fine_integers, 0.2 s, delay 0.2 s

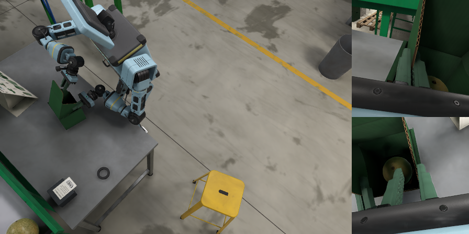R 414 -58 238, 64 -1 -77, -1 -100 1, 23. L 433 68 162, 99 10 2, 10 -99 4, 2. Base. Camera 527 1042 1647, -35 -31 -88, -78 62 9
41420,-5837,23809,29436,-85,10621,2258,43335,6760,16237,-21695,-1565,-22131,216,0,0,0

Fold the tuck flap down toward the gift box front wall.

42800,-8150,27493,29276,4289,9357,2258,43335,6667,15956,-21789,-1459,-21977,15,3,-4,-1
